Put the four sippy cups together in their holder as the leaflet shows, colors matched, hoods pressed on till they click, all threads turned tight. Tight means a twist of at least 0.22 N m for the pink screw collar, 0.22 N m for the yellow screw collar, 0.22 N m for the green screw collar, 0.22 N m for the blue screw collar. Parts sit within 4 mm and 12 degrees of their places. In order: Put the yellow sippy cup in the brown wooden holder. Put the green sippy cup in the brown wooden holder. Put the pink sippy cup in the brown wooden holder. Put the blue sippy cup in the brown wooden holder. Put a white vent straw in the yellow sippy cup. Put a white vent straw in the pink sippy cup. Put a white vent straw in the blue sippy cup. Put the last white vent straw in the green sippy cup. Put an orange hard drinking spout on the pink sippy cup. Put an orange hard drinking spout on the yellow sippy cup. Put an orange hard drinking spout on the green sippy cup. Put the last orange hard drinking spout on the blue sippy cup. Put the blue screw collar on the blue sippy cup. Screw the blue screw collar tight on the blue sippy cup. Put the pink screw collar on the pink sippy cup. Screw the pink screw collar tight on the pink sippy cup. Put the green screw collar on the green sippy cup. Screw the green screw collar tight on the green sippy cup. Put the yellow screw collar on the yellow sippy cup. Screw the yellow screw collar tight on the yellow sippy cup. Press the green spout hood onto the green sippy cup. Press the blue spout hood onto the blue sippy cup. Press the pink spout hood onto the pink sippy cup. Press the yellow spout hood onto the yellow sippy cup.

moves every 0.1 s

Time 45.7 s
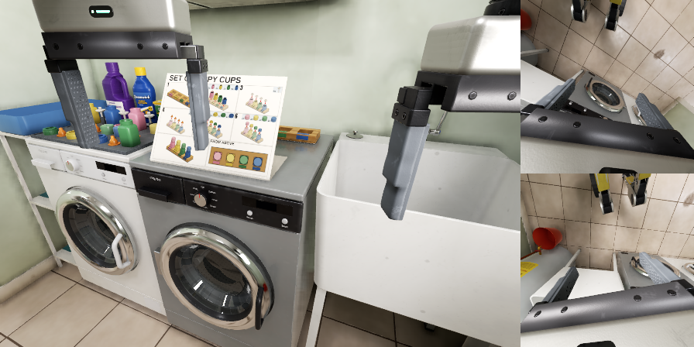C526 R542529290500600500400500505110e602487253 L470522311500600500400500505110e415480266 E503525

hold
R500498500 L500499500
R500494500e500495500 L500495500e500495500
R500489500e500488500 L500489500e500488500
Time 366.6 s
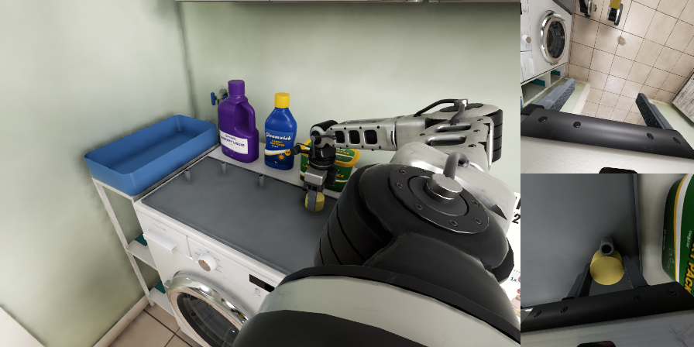C535 R540621390500600500550500587052e574541331 L409518233500600500455500411110e428476164 E437534

R502468499
R506465498e510501490
R517466495500502500500
R530468491500504500500
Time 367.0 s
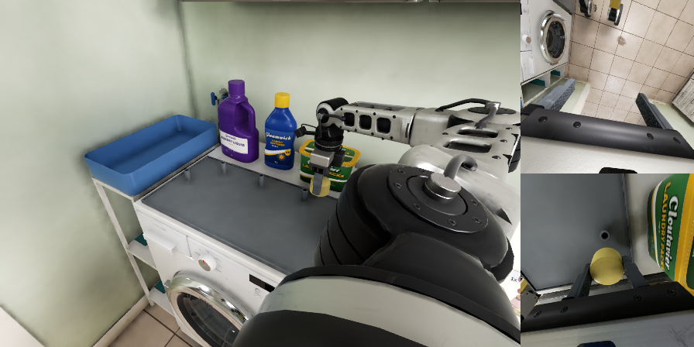C535 R544607389500600500551500586052e579540326 L409518233500600500455500411110e429476165 E437534

R541472488499504500500
R545474486499505500500e519499474
R546476486500505500500e517500475
R546476486500505500500e515496476
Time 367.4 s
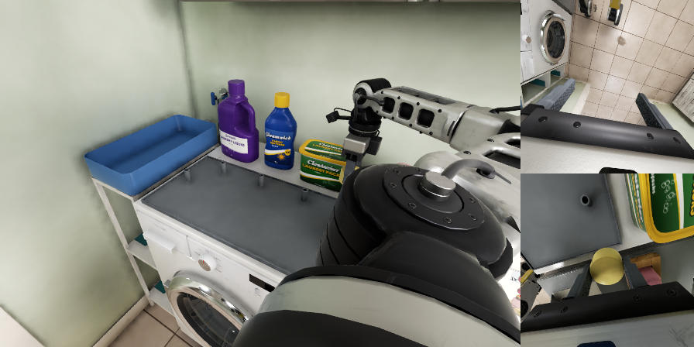C535 R560596384500600500556500583052e587539315 L409518233500600500455500411110e428476165 E437534

R547477486499506500500e513494476
R548478486500506500500e511496478
R549481486500505499500e509496481
R550486485500505499500
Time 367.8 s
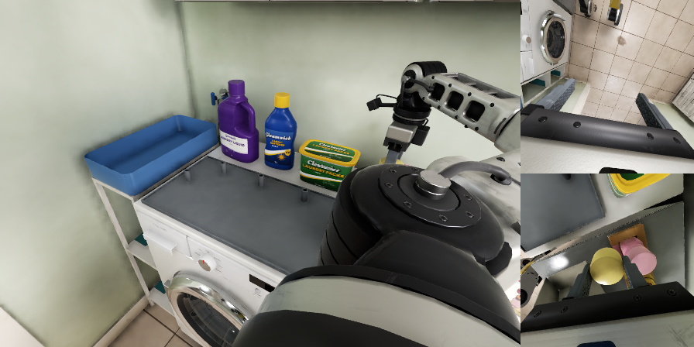C535 R583586377500600500563500577052e592538306 L409518233500600500455500411110e428476165 E437534

R550493485500506500500
R547499486500506500500
R536503490500504499500
R523504493500503499500
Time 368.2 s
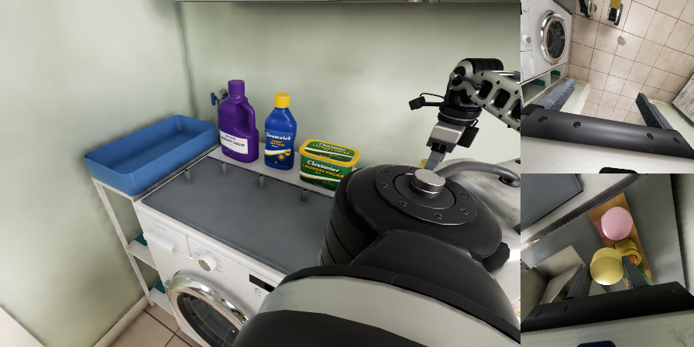C535 R602584372499600500569500572052e594536300 L409518233500600500455500411110e428476165 E437534

R512502497
R506501498
hold
hold
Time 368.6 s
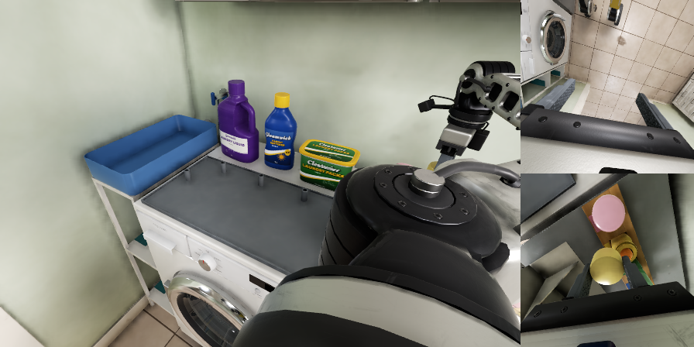C535 R606585370500600500570500571052e594535299 L409518233500600500455500411110e428476165 E437534

hold
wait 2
R508500505e498502508
R515501509e496501514
R519503511e494500518
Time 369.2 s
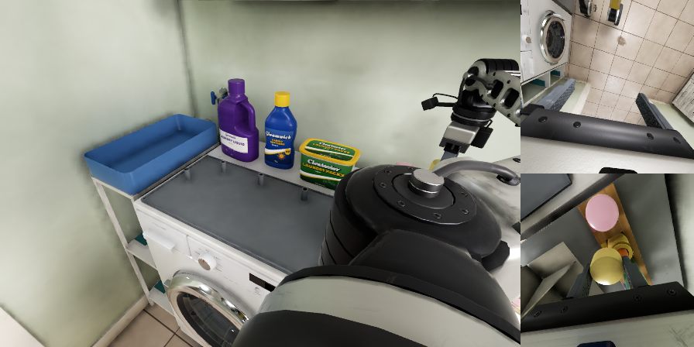C535 R608584372500600500570500571052e593535302 L409518233500600500455500411110e429476165 E437534

R520505511e493501517
R515512509500500500500
R508519505
R503518502
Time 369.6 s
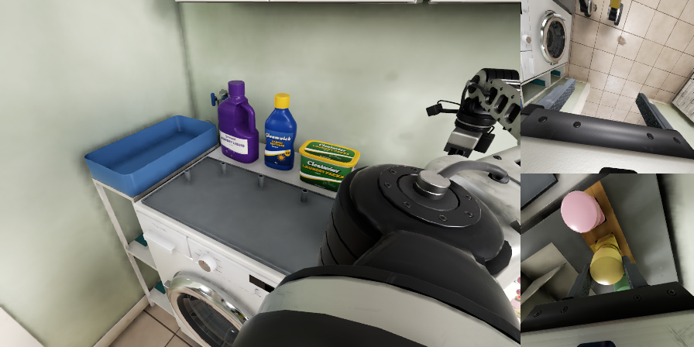C535 R615591376499600500570501571052e591538308 L409519233500600500455500411110e428476164 E437534

R501513501
R500509500
R500508500
hold
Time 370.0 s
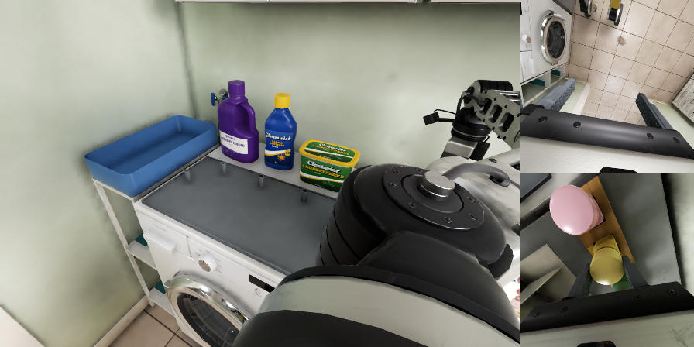C535 R615595376500600500570500571052e591540309 L409519233500600500455500411110e428476164 E437534

hold
hold
R500504500
R500507500
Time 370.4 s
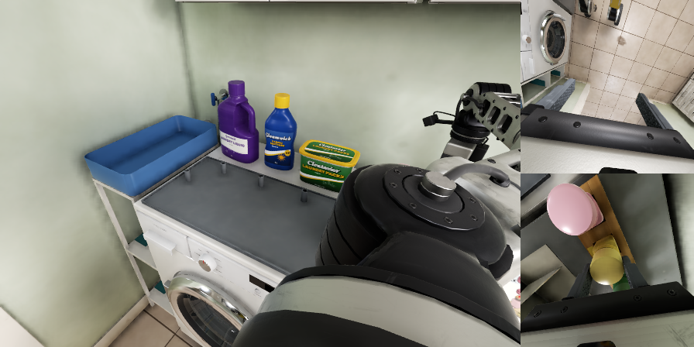C535 R615596376500600500570501571052e591540309 L409519233500600500455500411110e428476165 E437534

R500510500
R500510500
R500510501500500500500
hold
hold
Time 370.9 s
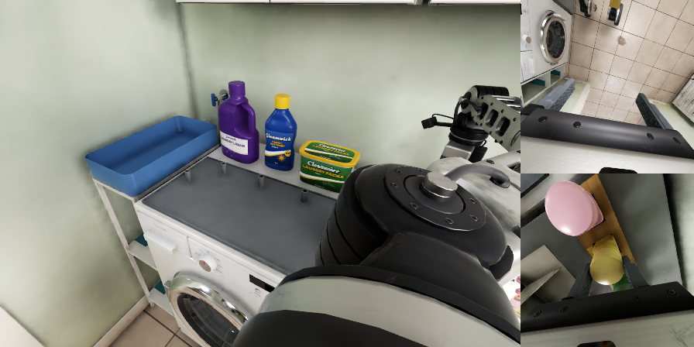C535 R615597377500600500570500571052e591541309 L409519233500600500455500411110e429477165 E437534

R500505501
R500502501
R500501501
hold
hold
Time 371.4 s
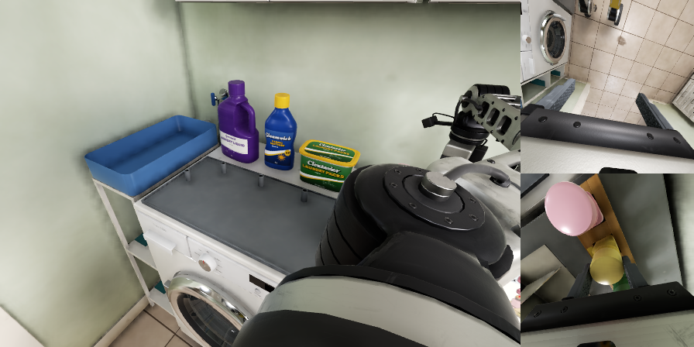C535 R615597376500600500570500571052e591540309 L409519233500600500455500411110e428476165 E437534

R500501501500500500513
hold
hold
hold
hold
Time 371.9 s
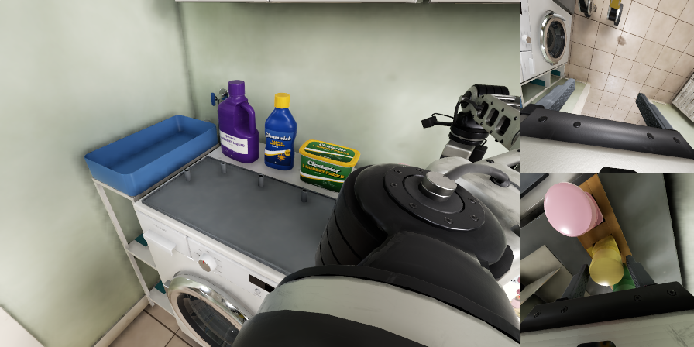C535 R615597376500600500570500571065e590541309 L409519233500600500455500411110e428476165 E437534

hold
R500490500
R499479501501500500500
R496470501
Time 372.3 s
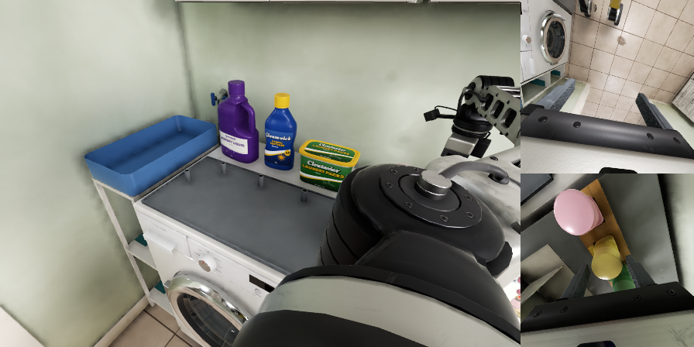C535 R615591377500600501570500571065e591538308 L409519233500600500455500411110e428476164 E437534

R490468502500500500514e501487499
R475475504e501493499
R460485507500500500529e501498499
R452490509e500499501
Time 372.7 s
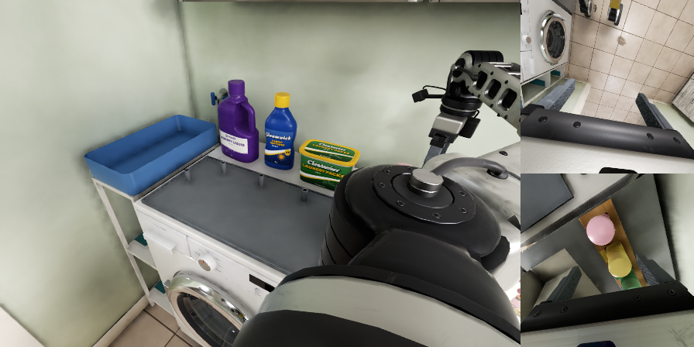C535 R602581379500600501570499571099e591534307 L409518233500600500455500411110e428476165 E437534

R451491509500500500511e498499506
R453491509
R456491508
R467493506
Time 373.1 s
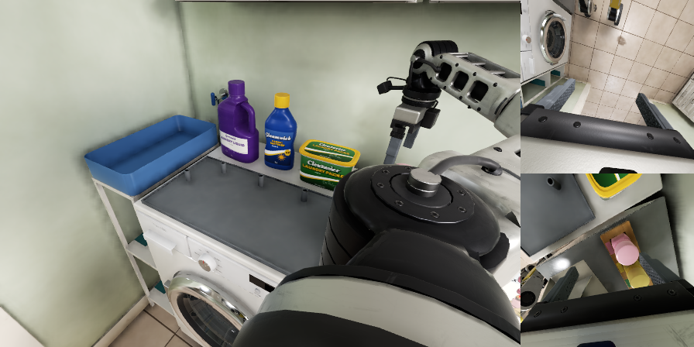C535 R583578382501600501570499571110e590534310 L409518233500600500455500411110e428476165 E437534

R479496503
R489498502
R495499501
hold
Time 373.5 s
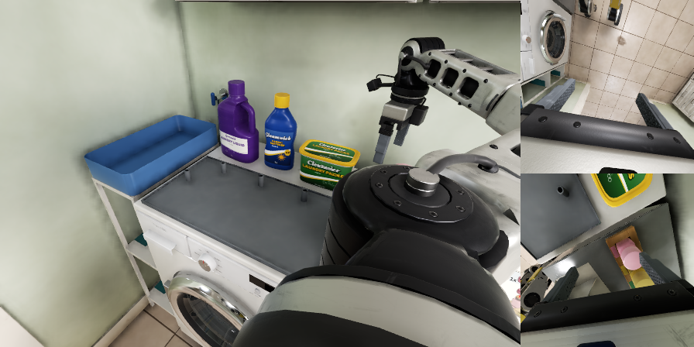C535 R579577383500600501570499571110e589533312 L409518233500600500455500411110e428476165 E437534

R500500500
hold
hold
hold
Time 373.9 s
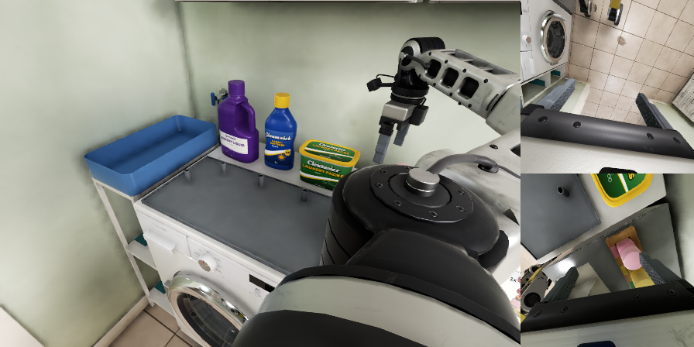C535 R579577383500600501570499571110e589533312 L409518233500600500455500411110e428476165 E437534

hold
hold
hold
hold
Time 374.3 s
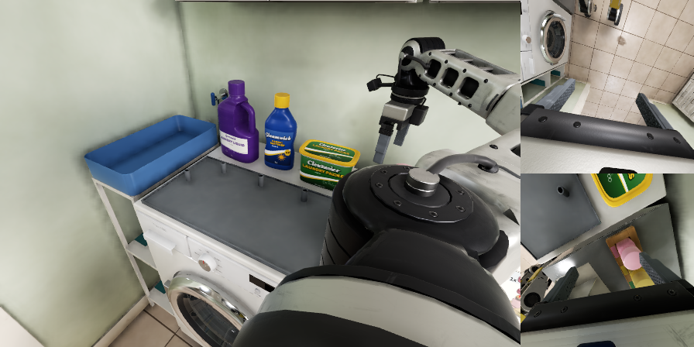C535 R579577383500600501570499571110e589533312 L409518233500600500455500411110e428476165 E437534

done
